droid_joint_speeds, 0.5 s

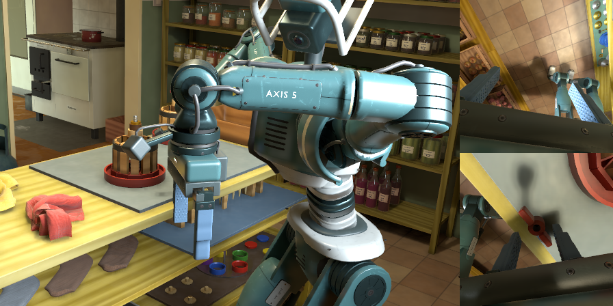R joints 44 118 -82 133 -98 52 6, 192 -452 863, 0 0 -100, 23 -97 0, 51. L joints -20 117 26 97 115 -91 17, 410 430 1100, 0 0 -100, 0 -100 0, 110. Torso joints 390. Base. Camera 603 1144 1446, -31 -90 -29, -95 31 6

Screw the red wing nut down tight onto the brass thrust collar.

[-0.07, -0.15, -0.11, -0.08, -0.21, -0.11, 0.16, 0.54, 0.00, 0.00, 0.00, 0.00, 0.00, 0.00, 0.00, 0.00, 0.000, 0.000, 0.000, 0.000]
